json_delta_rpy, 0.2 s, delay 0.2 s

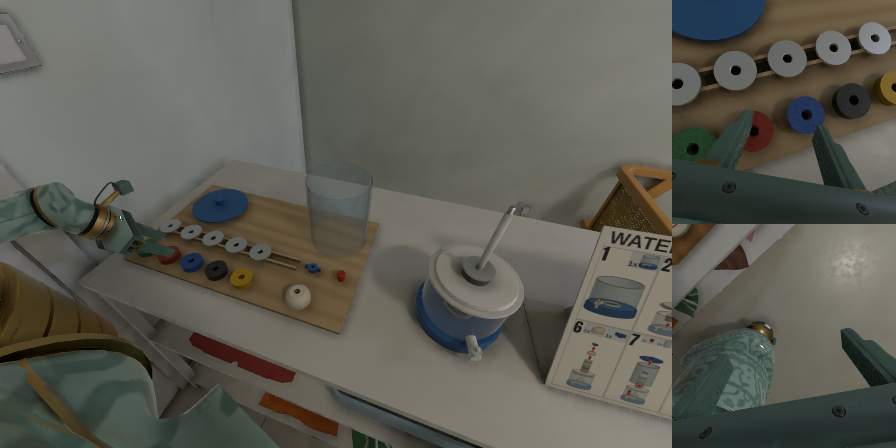R 296 -386 736, 0 0 -100, -13 -99 0, 110. L 271 647 864, 55 -12 -83, -21 -98 0, 61. Base. Head 36 42. Camera 151 49 1336, 60 44 -67, 59 -81 0

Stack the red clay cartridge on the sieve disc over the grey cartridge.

{"left": {"position": {"x": -2.4, "y": 2.9, "z": -0.4}}}
